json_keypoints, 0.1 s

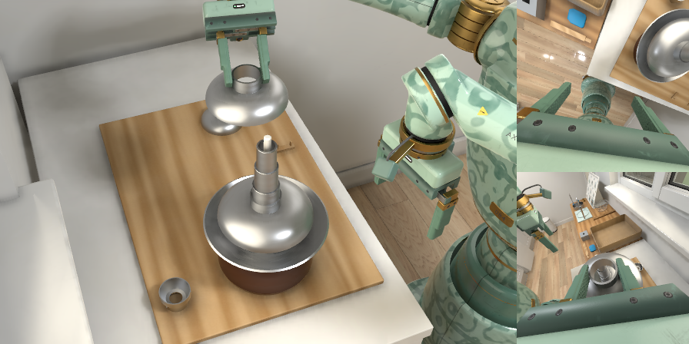R 591 -245 392, 32 79 -53, 92 -38 -1, 47. L 487 38 313, 0 0 -100, 0 -100 0, 110. Base. Camera 992 452 1045, -35 -58 -74, -86 51 0
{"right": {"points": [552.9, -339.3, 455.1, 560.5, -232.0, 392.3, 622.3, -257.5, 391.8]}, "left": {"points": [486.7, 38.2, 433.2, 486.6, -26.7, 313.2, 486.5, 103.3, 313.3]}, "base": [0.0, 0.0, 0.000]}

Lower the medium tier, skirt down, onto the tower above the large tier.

{"right": {"points": [558.2, -294.2, 450.1, 571.9, -189.1, 387.5, 622.5, -210.3, 387.0]}, "left": {"points": [486.6, 38.4, 433.3, 486.6, -26.7, 313.3, 486.5, 103.3, 313.3]}}
